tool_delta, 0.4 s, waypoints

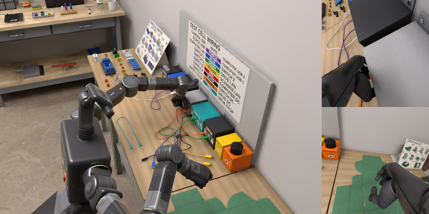R 141 941 799, 4 97 25, 99 0 -16, 8, tips 18 30 107, 18 64 108, 7 43 74, -10 41 66, -22 39 60. L 139 1153 1542, 26 93 -25, 44 -34 -83, 8, tips 16 -31 105, 19 -63 107, 7 -45 64, -10 -43 56, -22 -42 51. Base. Camera 1183, 0 59 81, 100 0 0

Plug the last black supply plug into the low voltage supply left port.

R500500500t500500500i500500500m500500500r500500500l500500499 L490504484502501500501t501501502i499499501m500502510r500502509l501502507 B500500500
